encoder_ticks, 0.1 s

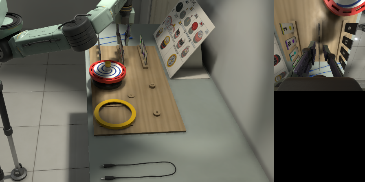R joints 38 113 -80 98 -66 96 -26, 695 127 120, 1 0 -100, -100 1 -1, 22. Torso joints 589. Base. Camera 509 -1135 826, 17 77 -61, 99 -15 9
2484,3330,1143,3168,1294,3144,1753,22,589,0,0,2048

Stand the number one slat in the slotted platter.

2484,3322,1135,3175,1286,3135,1754,13,589,0,0,2048
